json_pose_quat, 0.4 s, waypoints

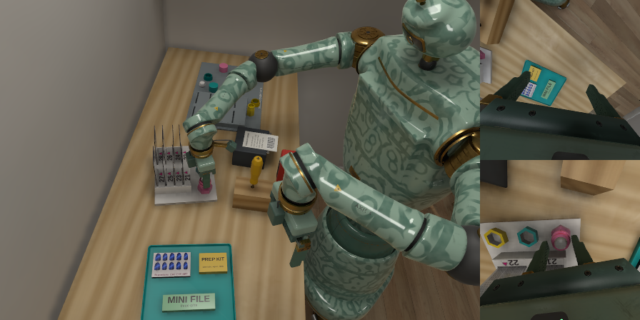R 600 -122 64, -7 0 -100, -2 100 0, 44. L 521 245 277, 0 0 -100, 0 100 0, 110. Base. Camera 788 605 955, -26 -63 -73, -95 30 8
{"right": {"position": [0.600, -0.122, 0.064], "rotation": [0.034, 0.012, -0.999, 0.001], "gripper": 0.044}, "left": {"position": [0.521, 0.245, 0.277], "rotation": [0.000, 0.001, -1.000, 0.000], "gripper": 0.110}, "base": [0.000, 0.000, 0.000]}

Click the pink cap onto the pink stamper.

{"right": {"position": [0.596, -0.134, 0.093], "rotation": [0.034, 0.004, -0.999, 0.001]}}
